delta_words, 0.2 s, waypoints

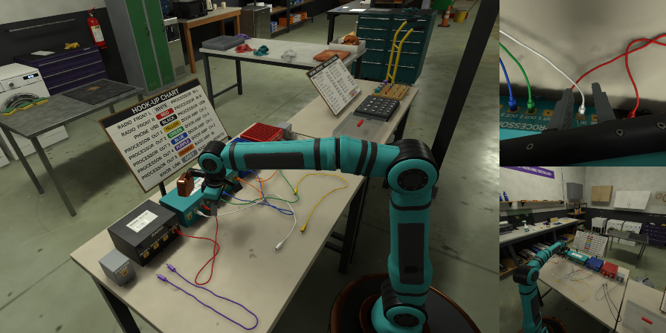R -161 726 795, -10 99 3, -21 1 -98, 28. Base. Camera 815, -3 57 82, 100 5 0

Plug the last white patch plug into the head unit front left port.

R right 64 near 28 ccw 24 B500500500
